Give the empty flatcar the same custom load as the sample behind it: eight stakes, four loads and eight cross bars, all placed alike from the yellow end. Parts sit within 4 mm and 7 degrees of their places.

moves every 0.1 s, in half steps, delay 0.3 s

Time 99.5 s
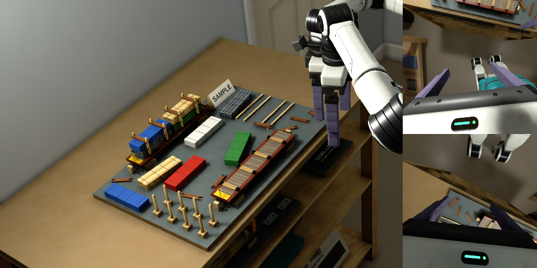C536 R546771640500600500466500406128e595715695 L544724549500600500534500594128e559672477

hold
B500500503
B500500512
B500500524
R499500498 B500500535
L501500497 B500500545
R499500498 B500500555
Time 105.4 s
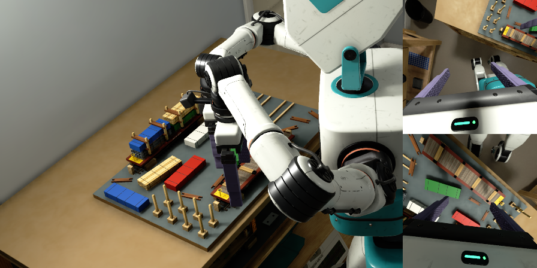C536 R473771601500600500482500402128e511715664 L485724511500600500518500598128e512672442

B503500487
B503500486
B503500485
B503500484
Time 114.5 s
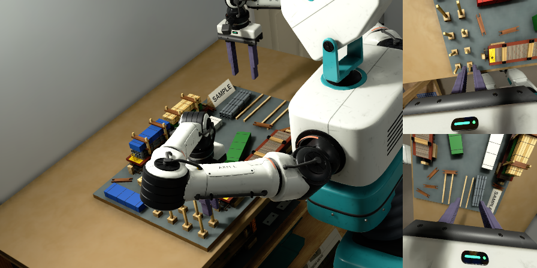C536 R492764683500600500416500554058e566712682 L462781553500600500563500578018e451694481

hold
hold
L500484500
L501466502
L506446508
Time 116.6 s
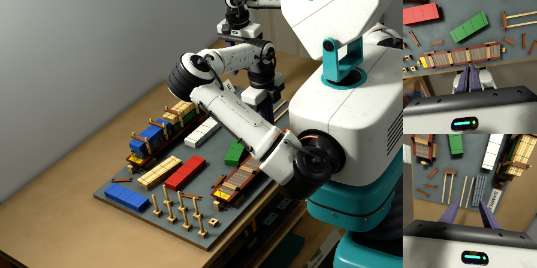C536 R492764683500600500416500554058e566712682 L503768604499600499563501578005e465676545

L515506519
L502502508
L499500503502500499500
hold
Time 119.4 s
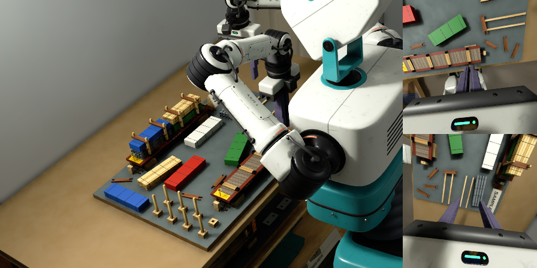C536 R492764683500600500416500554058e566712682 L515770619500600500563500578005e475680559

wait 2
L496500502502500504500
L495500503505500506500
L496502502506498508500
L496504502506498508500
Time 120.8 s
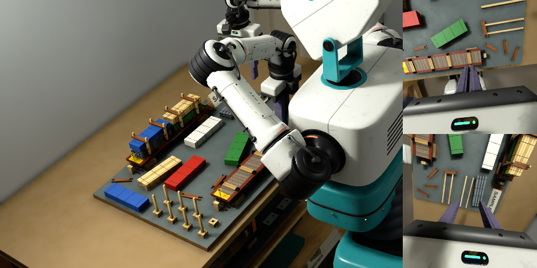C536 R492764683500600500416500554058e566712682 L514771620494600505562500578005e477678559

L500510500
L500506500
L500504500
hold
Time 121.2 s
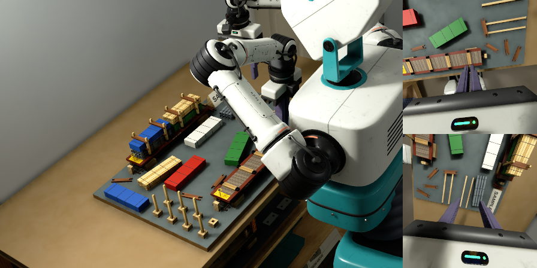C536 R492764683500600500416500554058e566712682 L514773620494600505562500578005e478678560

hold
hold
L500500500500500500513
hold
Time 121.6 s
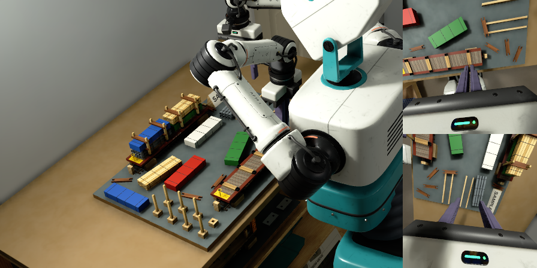C536 R492764683500600500416500554058e566712682 L514775620494600505562500578005e478679560

hold
hold
hold
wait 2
L500486500
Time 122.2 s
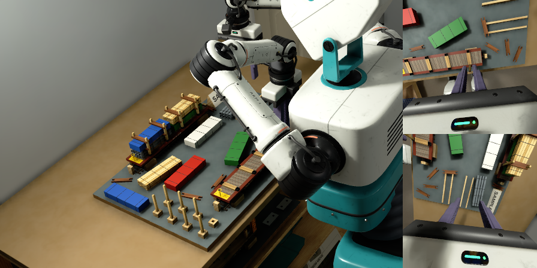C536 R492764683500600500416500554058e566712682 L514775620494600505562500578018e477679560

L500470500
L495454496
L486448487
L467462470
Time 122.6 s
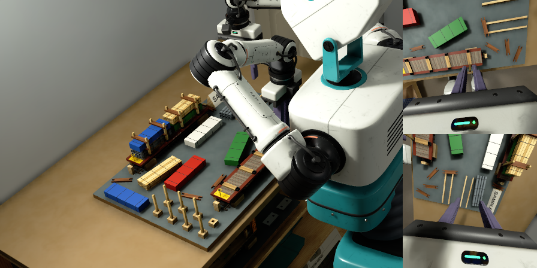C536 R492764683500600500416500554058e566712682 L514773619494600505562500578018e477678560

L446486451499500498500
L431498436e448492430
L425500429496500497500e448494421
L422500428
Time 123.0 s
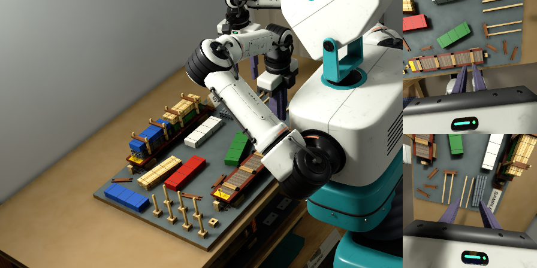C536 R492764683500600500416500554058e566712682 L510764616494600505562500578018e474675553

L422502428
L422500428497500499500
L422500428496500497500e465514410
L422500428e474514410
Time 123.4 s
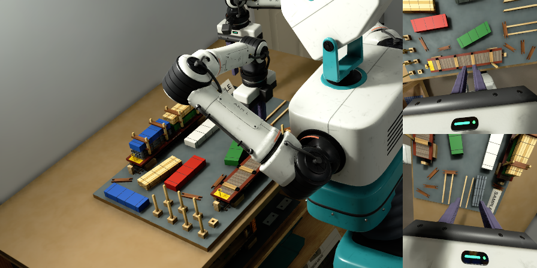C536 R492764683500600500416500554058e566712682 L495764602496600504562499578018e462674536

L422500428496500500500e479520412
L422500428496500500500e482526413
L423500429e487528414
L423500429497498499500e494528418
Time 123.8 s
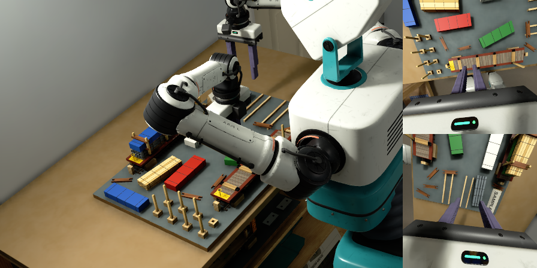C536 R492764683500600500416500554058e566712682 L478764586498600503562499578018e454677516

L427506432496498497500e498530427
L440524445
L455546460
L476562479
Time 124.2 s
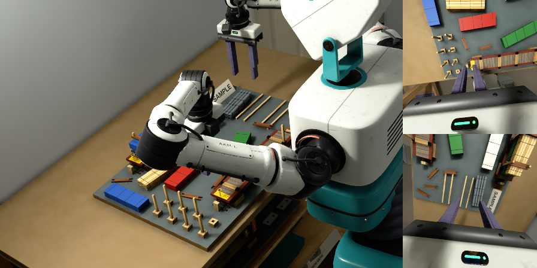C536 R492764683500600500416500554058e566712682 L461764570499600502562499578018e451684496

L492566493
L500550500
L501530502
L500512500e501494506
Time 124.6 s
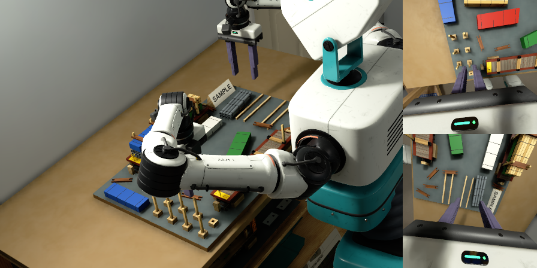C536 R492764683500600500416500554058e566712682 L451773561500600501562499579018e450691487

L500504500e502494504
hold
hold
L500500500500500500482
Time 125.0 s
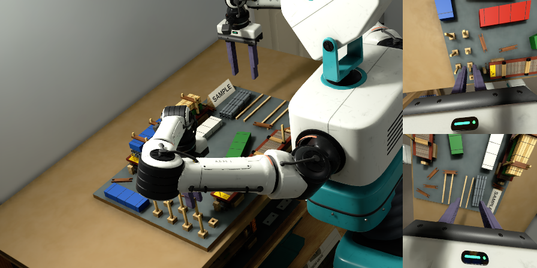C536 R492764683500600500416500554058e566712682 L451780561500600500562500579018e448693488

hold
hold
hold
hold
hold
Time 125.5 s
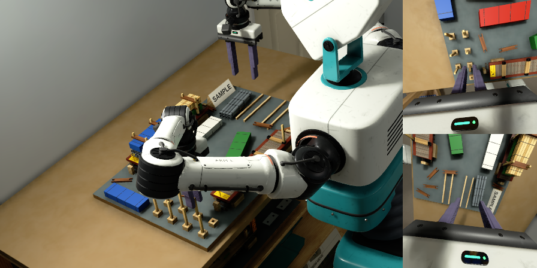C536 R492764683500600500416500554058e566712682 L451781561500600500562500579018e448693489

hold
hold
L500484500
L500464500
L505444506
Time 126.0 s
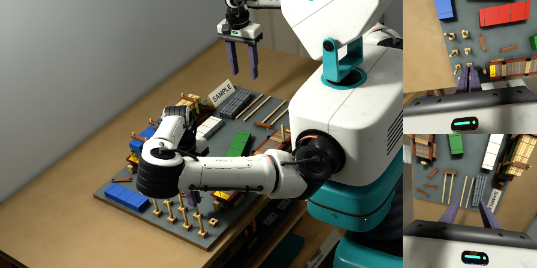C536 R492764683500600500416500554058e566712682 L451781561500600500562500579005e448693489

L515436517
L534454543e505464545
L553480567e501464576
L565496581e499470595
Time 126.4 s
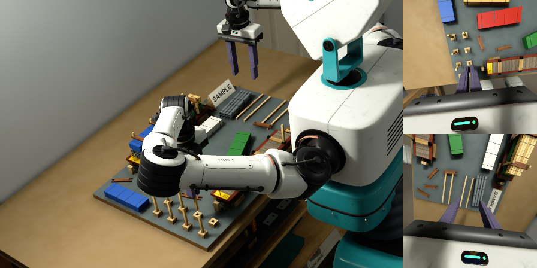C536 R492764683500600500416500554058e566712682 L452772562500600501562500579005e450691488

L569500586e504476599
L568500589e510480603
L571500589e517486602
L571500589e523490601
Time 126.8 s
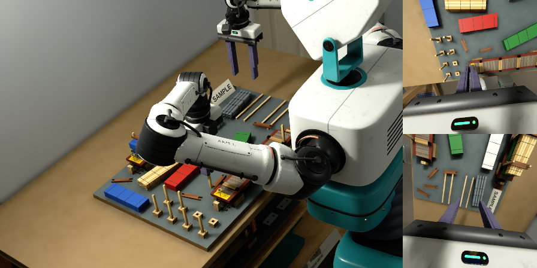C536 R492764683500600500416500554058e566712682 L463767577499600499562501579005e450684502

L570500588e531494599
L568502589e536498596
L568502589e541504593
L568502589e547508591
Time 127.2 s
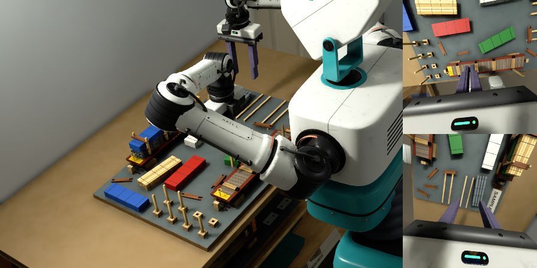C536 R492764683500600500416500554058e566712682 L479767596499600499562501579005e454680525

L569504586e551512586
L561504579e551516577
L551506568e546516562
L534506543
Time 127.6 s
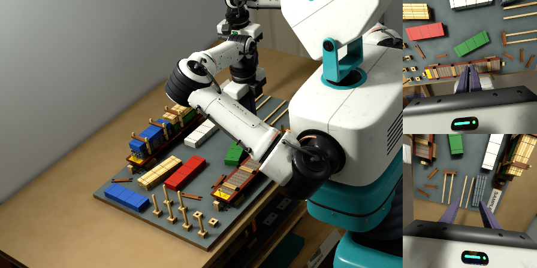C536 R492764683500600500416500554058e566712682 L494768615500600499562501579005e463681547

L515504519
L503502505
hold
hold
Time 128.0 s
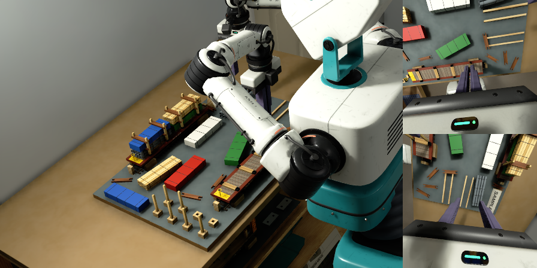C536 R492764683500600500416500554058e566711682 L504769627500600500562501579005e473684561

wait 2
L498502501
L498504501
L500506500
L500508500
L500510500
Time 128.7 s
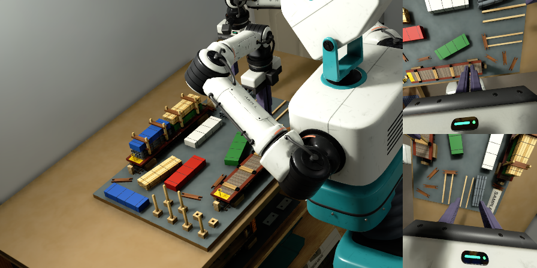C536 R492764683500600500416500554058e566712682 L504769628500600500562500579005e474684561

L500510500
L500512500
L500514500
L500510500
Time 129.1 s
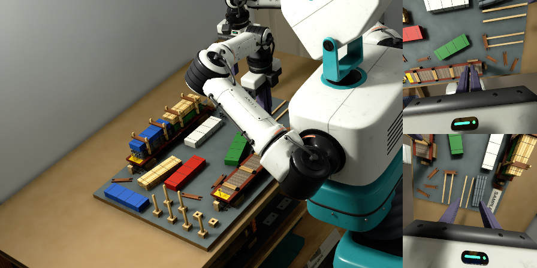C536 R492764683500600500416500554058e566712682 L503770628500600500562500579005e473685561

L500506500
L500504500
hold
hold
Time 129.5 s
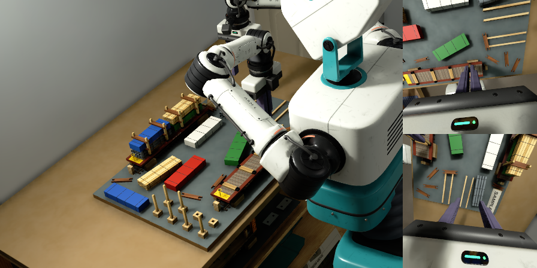C536 R492764683500600500416500554058e566712682 L504773628500600500562500579005e473686562

hold
L500500500500500500513
hold
hold
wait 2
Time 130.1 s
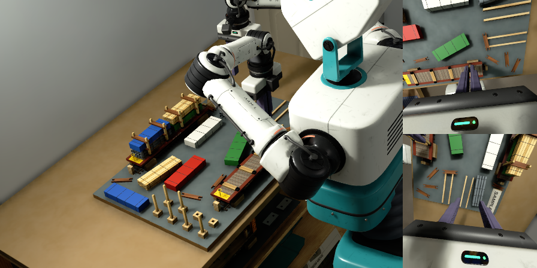C536 R492764683500600500416500554058e566712682 L504774628500600500562500579005e473686562

hold
hold
hold
L500486500
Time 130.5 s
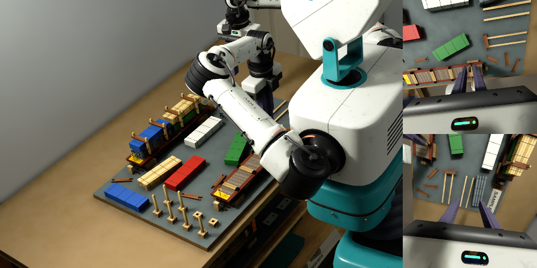C536 R492764683500600500416500554058e566712682 L504774628500600500562500579018e473686562

L499470498
L495462496
L487466489
L467480470
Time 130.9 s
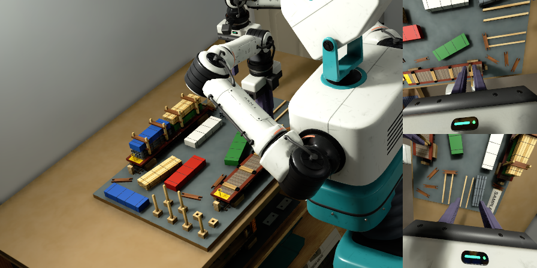C536 R492764683500600500416500554058e566712682 L504772628500600500562500579018e473686562

L447492449e461486446
L431498436e454486432
L426500430e450492425
L424500427e451496422
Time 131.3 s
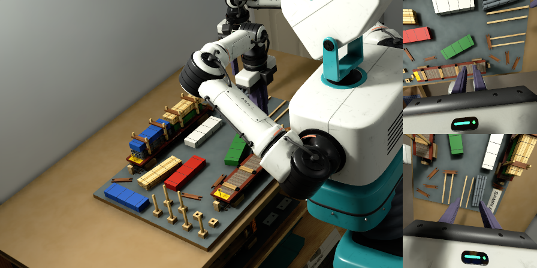C536 R492764683500600500416500554058e566712682 L500766625500600500562500579018e470683557

L422502428e456500419
L422500428e462504418
L422500428e469506417
L424500427e473508417
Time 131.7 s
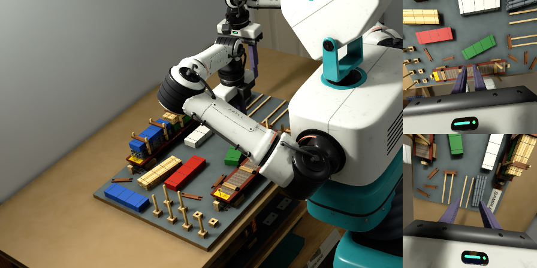C536 R492764683500600500416500554058e566712682 L484766610500600501562499579018e460681541

L424500427e478512419
L422500428e483516419
L424500427e486518421
L425500429e491518426
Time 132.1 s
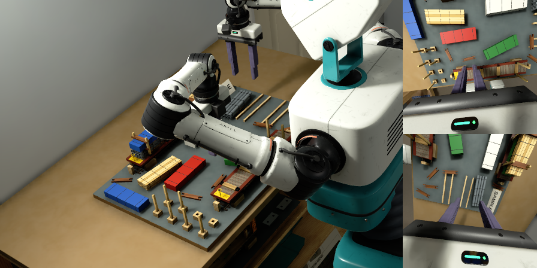C536 R492764683500600500416500554058e566712682 L465766592500600501562499579018e452682522

L428504431e495520433
L440518445e497522450
L457534461
L476552479
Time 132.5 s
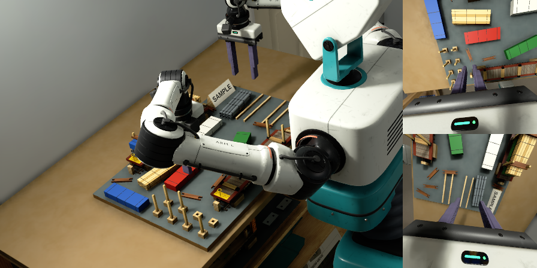C536 R492763683500600500416500554058e566712682 L451766578500600501562499579018e449686504

L492562493
L500550500
L500530500
L500512500
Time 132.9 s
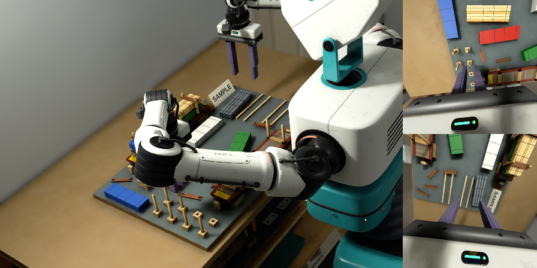C536 R492764683500600500416500554058e566712682 L441775569500600500562500579018e448692495

L500504500500500500500
hold
hold
L500500500500500500482
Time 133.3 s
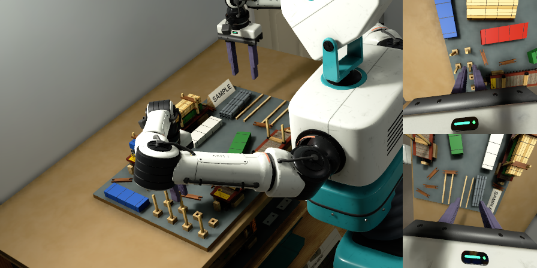C536 R492764683500600500416500554058e566712682 L441781569500600500562500578018e446695496

hold
hold
hold
hold
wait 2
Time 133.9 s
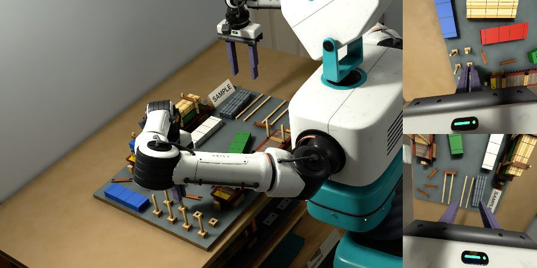C536 R492764683500600500416500554058e566712682 L441781569500600500562500578005e446695496

hold
L501484502
L501466502
L506446503e511474499
L519436510e513468503
L544452524e509470522
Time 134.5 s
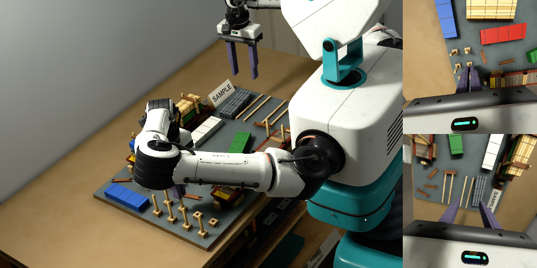C536 R492764683500600500416500554058e566712682 L441778569500600500562500578005e446694496

L570478540e506474542
L587496550e506476555
L593500553e508476563
L596500554e512476571
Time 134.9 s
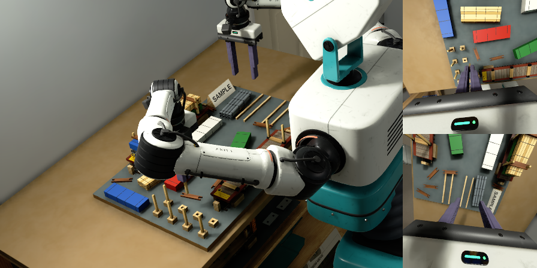C536 R492763683500600500416500554058e566712682 L448768573500600500562500579005e449688498

L596500556e516478575
L596500554e520482578
L595500557e525482579
L596502556e533484582
